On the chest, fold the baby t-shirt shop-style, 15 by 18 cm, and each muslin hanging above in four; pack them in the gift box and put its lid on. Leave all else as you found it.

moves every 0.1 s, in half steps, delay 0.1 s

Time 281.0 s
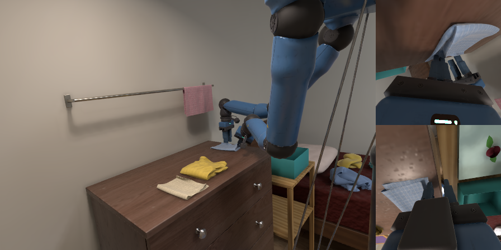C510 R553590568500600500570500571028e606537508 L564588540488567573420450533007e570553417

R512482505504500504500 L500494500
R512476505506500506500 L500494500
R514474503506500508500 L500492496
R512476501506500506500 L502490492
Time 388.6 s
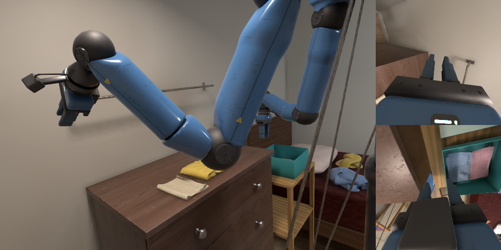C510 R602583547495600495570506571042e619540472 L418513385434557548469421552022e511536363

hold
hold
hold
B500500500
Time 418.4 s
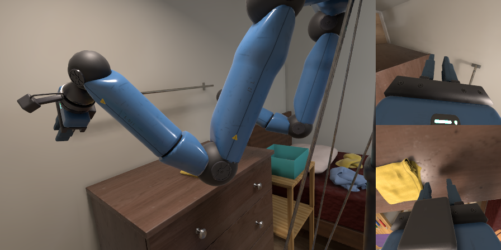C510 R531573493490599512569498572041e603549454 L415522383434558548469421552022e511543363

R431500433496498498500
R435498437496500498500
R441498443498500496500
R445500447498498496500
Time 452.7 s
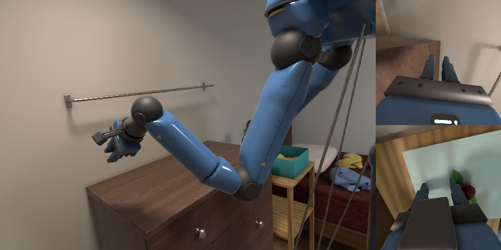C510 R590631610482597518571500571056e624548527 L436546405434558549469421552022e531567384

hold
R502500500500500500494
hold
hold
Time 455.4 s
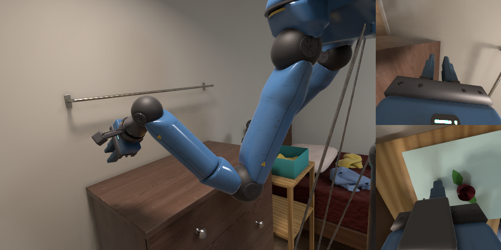C510 R590631610482597518571500571000e624547528 L436546404434558549469421552022e531567384

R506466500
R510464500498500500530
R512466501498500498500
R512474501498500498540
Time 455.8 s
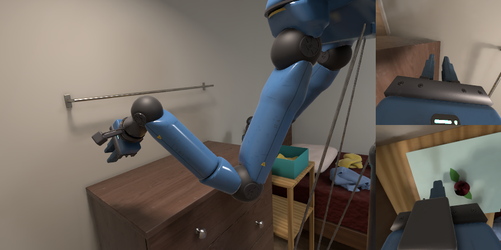C510 R591624610482597518571500571000e625550525 L436546404434558549469421552022e531567384

R518484503498500498540
R524490507498500498540
R531494511498500498540
R535494512
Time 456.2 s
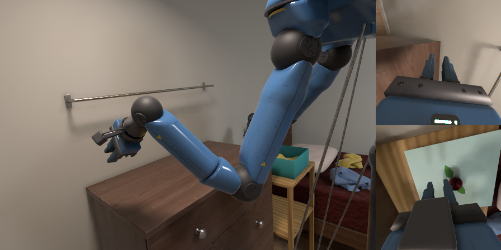C510 R595620611483597516571500571034e627550526 L436546404434558549469421552022e531567384

R539494512498500498500
R537496512
R529498511
R518500507498500498500
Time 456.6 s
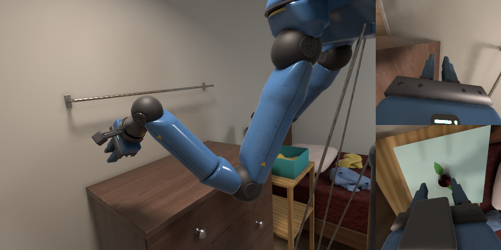C510 R603619614484598515571500571059e630548528 L436546404434558549469421552022e531567384

R508502504
R502508502
R500518502
R500524502
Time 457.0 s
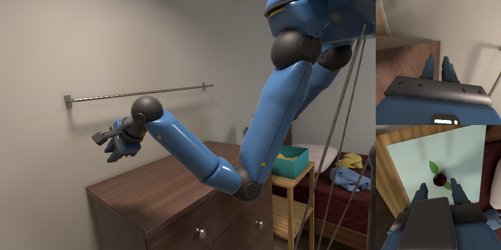C510 R605620615485598514570500571059e630547530 L436546404434558549469421552022e531567384

R500528502
R500530502
R500530502
R498526502
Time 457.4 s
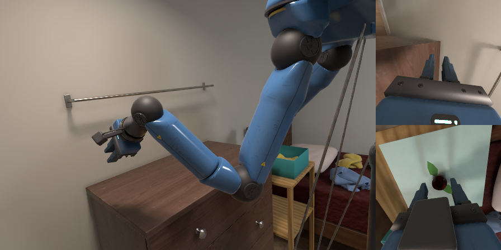C510 R605626616485598514571500571059e630543533 L436546404434558549469421552022e531567384

R498518502
R500512500
hold
hold
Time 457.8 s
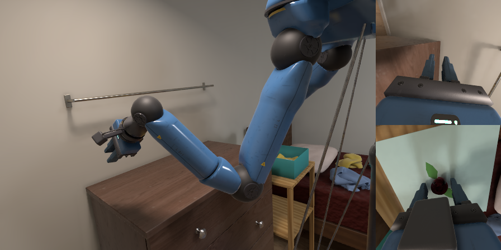C510 R605631616485598514570500571059e629537538 L436546405434558549469421552022e531567384

hold
R500500500500500500494
hold
hold
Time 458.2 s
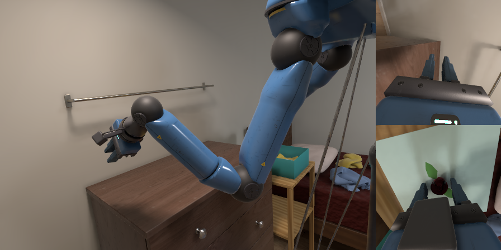C510 R605631616485598514570500571059e629537538 L436546404434558549469421552022e531567384

hold
hold
R500498500500500500494
hold
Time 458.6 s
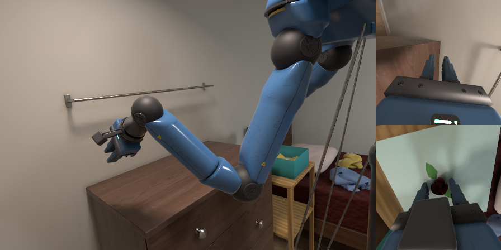C510 R605631616485598514570500571048e629536538 L436546404434558549469421552022e531567384

hold
R500500500500500500494
hold
hold
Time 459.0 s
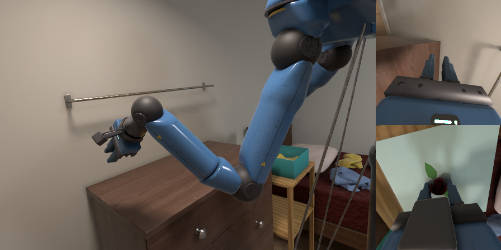C510 R605631616485598514570500571041e629536539 L436546404434558549469421552022e531567384

hold
R502500498500500500494
hold
R500500500
R500500500
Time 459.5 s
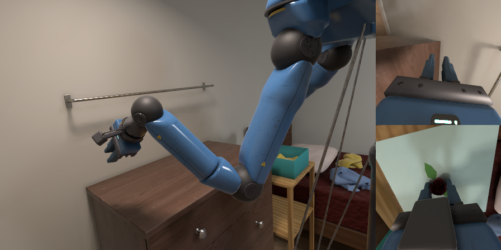C510 R605631616485598514570500571039e629537538 L436546404434558549469421552022e531567384

R500500500500500500494
hold
hold
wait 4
R500494500
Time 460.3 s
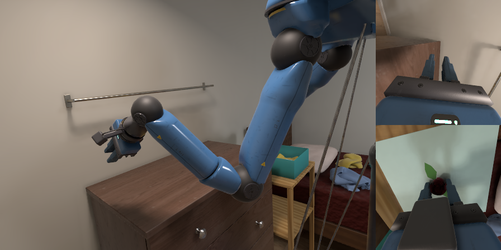C510 R605631616485598514570500571039e629537538 L436546404434558549469421552022e531567384

R500486502
R498478502
R498472500
R500466498
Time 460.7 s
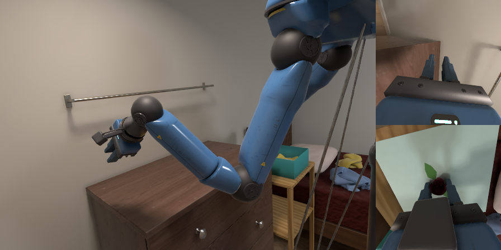C510 R605628617485598514571500571039e629540536 L436546405434558549469421552022e531567384

R500460500
R500452500
R500446498
R500442500
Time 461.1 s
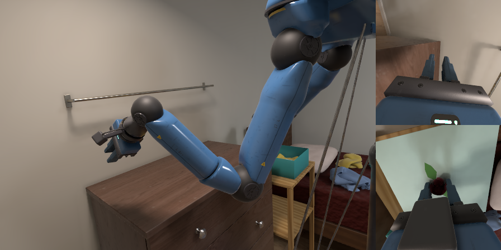C510 R605619616485598514570500571039e630545531 L436546404434558549469421552022e531567384

R500442500
R500444498
R500448498
R498456500
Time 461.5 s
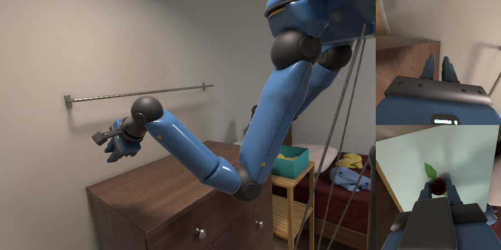C510 R605607616485598514570500571039e630548529 L436546405434558549469421552022e531567384

R498464498
R504472492
R509480484
R517484473
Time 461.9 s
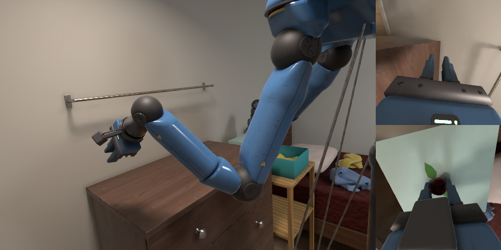C510 R605599615485598514570500571039e630548529 L436546405434558549469421552022e531567384

R522486463
R524490457
R524494455
R526496453
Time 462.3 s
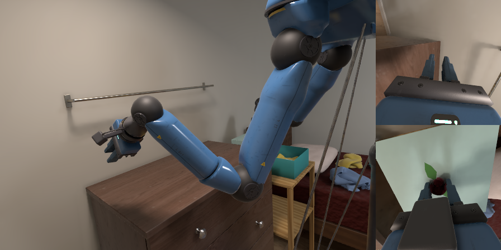C510 R609596608485598515571500571039e633554522 L436546405434558549469421552022e531567384

R528500451
R529502445
R533500440
R535500438
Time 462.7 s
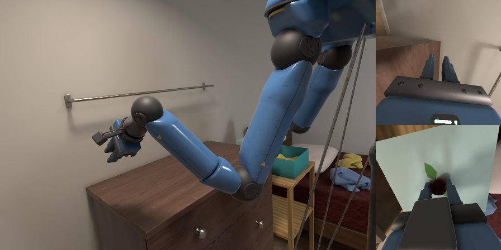C510 R616595597485598515571500571039e637562513 L436546405434558549469421552022e531567383

R535500436
R533502438
R531502442500500500500
R530502451
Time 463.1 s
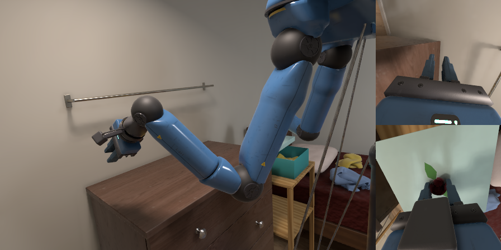C510 R623596583485598515571500571039e640568501 L436546404434558549469421552022e531567384

R526502457
R522504461
R520504467
R521504469
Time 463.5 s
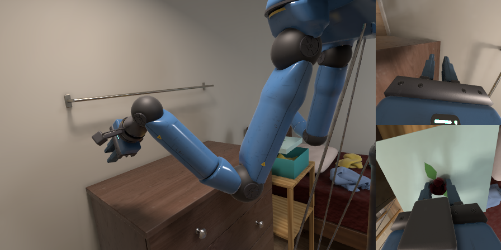C510 R629596573485598515571500571039e643572491 L436546404434558549469421552022e531567384

R519506471
R517508473
R515506477
R511504483
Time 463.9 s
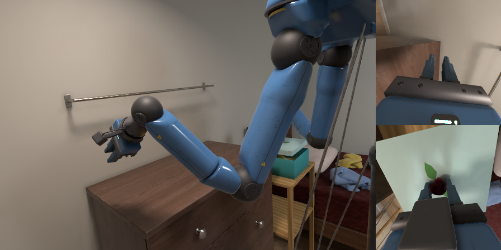C510 R634598566485598515570500571039e644573485 L436546404434558549469421552022e531567384

R506502490
hold
hold
R500500500
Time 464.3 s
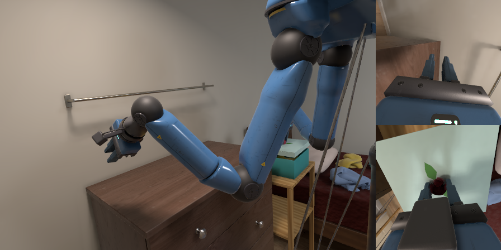C510 R635599564485598515571500571039e644574482 L436546404434558549469421552022e531567384

hold
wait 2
R502502500
R504506500
R502508500
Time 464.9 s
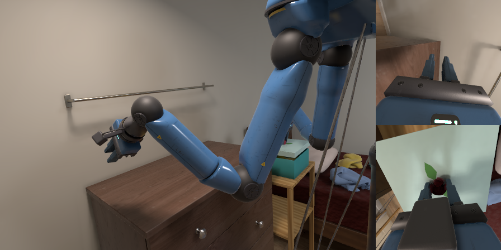C510 R635599564485598514570500571039e644574482 L436546404434558549469421552022e531567384

R500508500
R500508498
R500508498
R500508500
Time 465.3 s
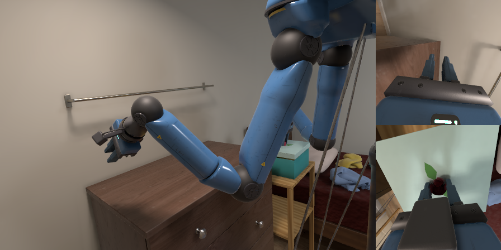C510 R636601564485598514570500571039e644574481 L436546405434558549469421552022e531567384

R500508500
R500508500
R500510500
R500510500
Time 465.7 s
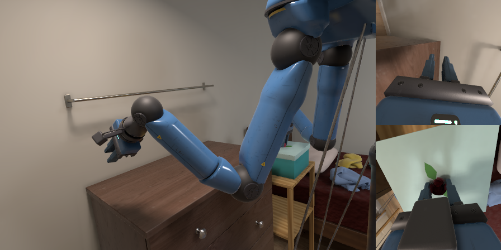C510 R636603564485598514570500571039e644574481 L436546405434558549469421552022e531567384

R500510500
hold
R502502498
hold
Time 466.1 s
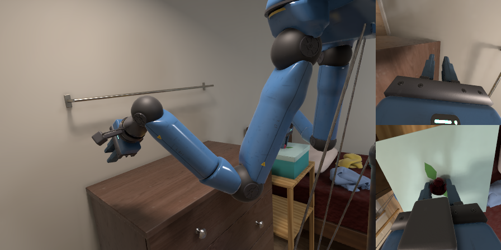C510 R636605564485598515570500571039e644574480 L436546404434558549469421552022e531567384

hold
hold
R500506500
R498512500
R498514500
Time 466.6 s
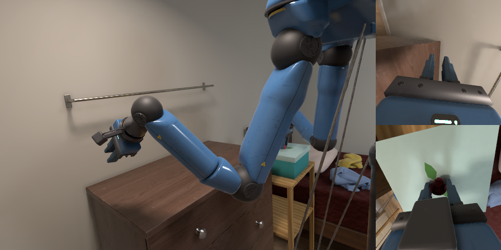C510 R636606564485598514571500571039e644574480 L436546404434558549469421552022e531567384

R500512502
R500510500
R500510500
R500508500
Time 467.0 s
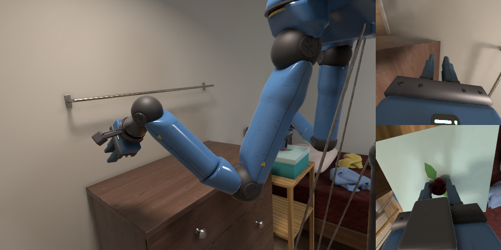C510 R635609564485598514571500571039e644575479 L436546405434558549469421552022e531567384

R502506500
R502508500
R500510500
R500512500
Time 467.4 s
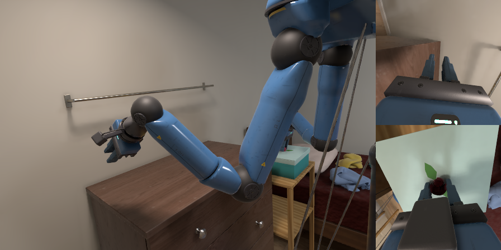C510 R635610564485598515570500571039e644574479 L436546404434558549469421552022e531567383

R500514500
hold
L500498504
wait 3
R500508500498500500490
R500504500498500498510
R500502500498500498509
R500500500500500500523
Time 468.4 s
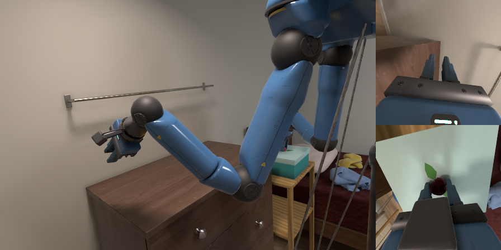C510 R635610564485598515570500571039e644575479 L436546404434558549469421552022e531567384

hold
R500494500500500500516 L500500498500500500512
R502486498
R504480498502500502506 L500500500500500500524
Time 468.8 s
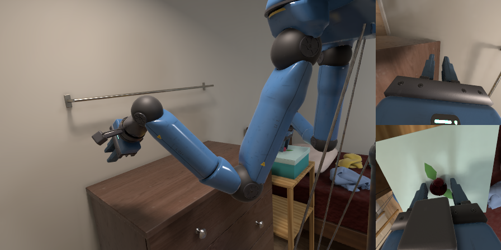C510 R635610564485598515571500571065e644575479 L436546405434558549469421552022e531567384

R504472496504500502500
R506468494504500502504 L502500500500500500526
R506466494504500502500
R506466492506500504504 L500500500500500500512
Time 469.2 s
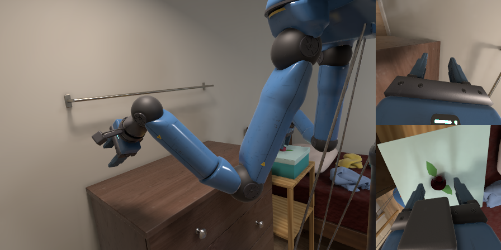C510 R636604563484597517571499571075e644575478 L436546405434558549469421552058e531567384

R506466490506500504500
R505468488508500504503 L500498500500500500512
R505468486510500506500
R505466482512500505504 L500500500500500500512
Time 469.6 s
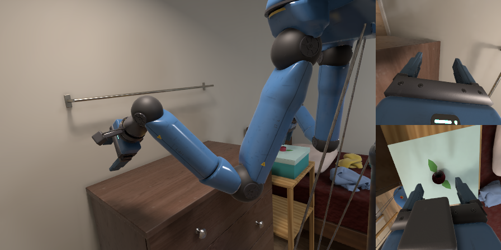C510 R638596561481596522571497571082e645575476 L436546405434558549469421552082e531567384

R505466478514502507500
R505466476516502507503
R503466474516500507500
R503466476514500507503
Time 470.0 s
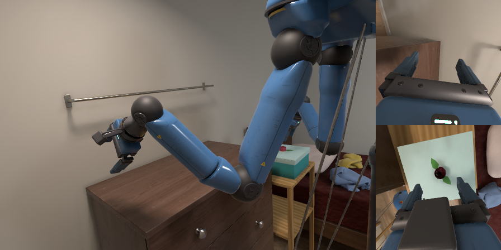C510 R639589556477592533571493570089e645575468 L436546405434558549469421552094e531567384

R503470478514500507500
R503474478514500507500
R501478480512502505500
R501482484510502504500
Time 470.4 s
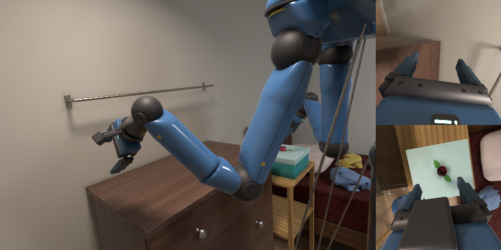C510 R639582551472586543572489569092e643575460 L436546405434558549469421552094e531567384

R502486490508500504500
R500492494
R502496496
hold
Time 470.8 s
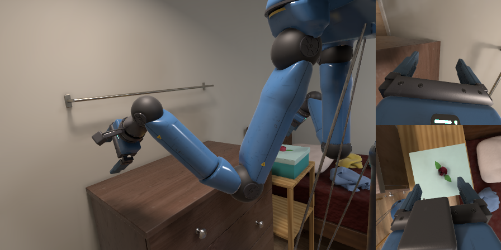C510 R640579548470582548573487568092e642575456 L436546404434558549469421552094e531567384

R500500500
hold
hold
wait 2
L502498502
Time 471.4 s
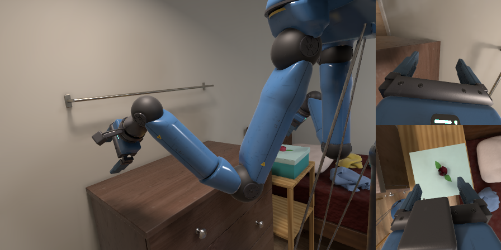C510 R640578548470582548573487568092e642575456 L436546405434558549469421552094e531567384

R500500500502500500500
hold
hold
hold
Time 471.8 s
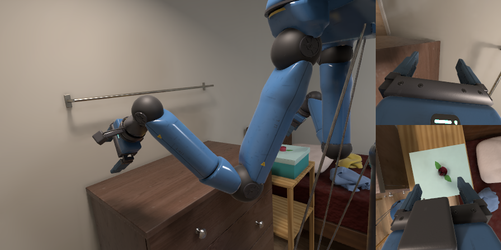C510 R640578548470582549573487568092e642575455 L436546405434558549469421552094e531567384

hold
hold
hold
hold
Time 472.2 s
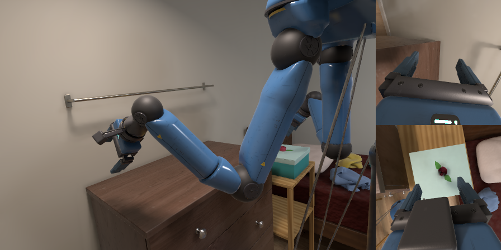C510 R640579548470582549573487567092e642575455 L436546405434558549469421552094e531567384

hold
hold
hold
hold
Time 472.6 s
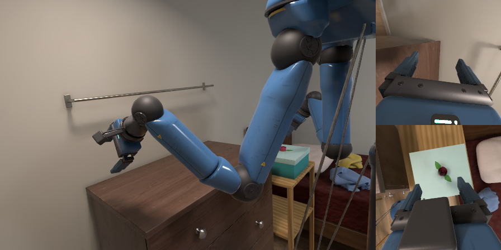C510 R640579548470582549573487567092e642575455 L436546405434558549469421552094e531567384

done
